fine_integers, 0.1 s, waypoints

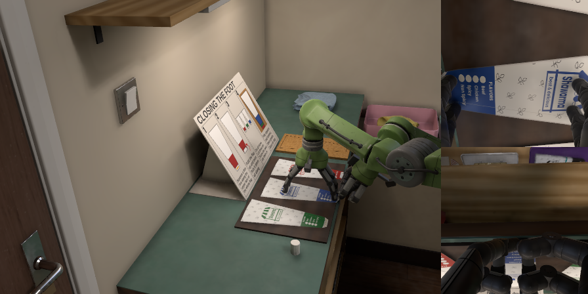R 435 -77 797, 50 0 -86, 0 100 0, 0, tips 0 0 147, 18 11 108, -18 11 108, -18 -11 108. L 532 -80 800, 1 0 -100, 100 -1 1, 126, tips 18 74 147, 18 -74 147, -18 -74 146, -18 74 147. Base. Camera 345 1086 1572, 33 -82 -46, -94 -34 -6
43535,-7734,79662,15,26151,-7,0,21,13,14663,1842,1109,10808,-1842,1110,10831,-1842,-1127,10794,53163,-7971,80011,22200,22081,124,12610,1803,7389,14665,1842,-7412,14664,-1842,-7421,14641,-1842,7375,14662,0,0,0

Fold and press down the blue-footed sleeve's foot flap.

44167,-7715,80462,10,26212,38,0,-20,0,14715,1842,1095,10792,-1842,1120,10845,-1842,-1088,10838,52975,-8040,79611,22088,22153,192,12610,1853,7443,14598,1842,-7330,14649,-1842,-7368,14681,-1842,7425,14697,-9,-72,-2
